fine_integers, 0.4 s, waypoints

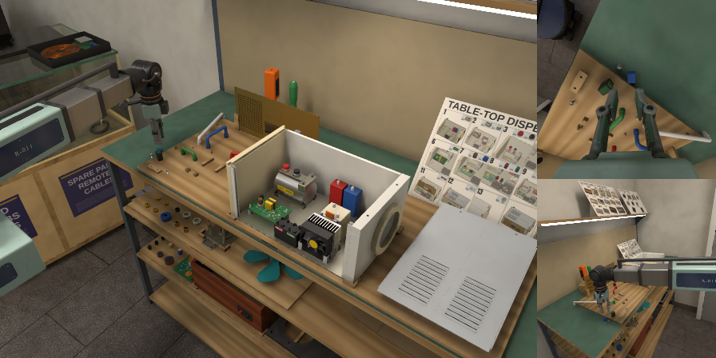R 693 166 75, -1 0 -100, 76 65 -1, 28. Base. Camera -32 -926 829, 61 52 -60, 63 -77 -2
69291,16560,7533,-13170,-28449,71,2763,0,0,0

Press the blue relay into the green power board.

69355,18240,5546,-13091,-28526,54,2763,-22,4,0
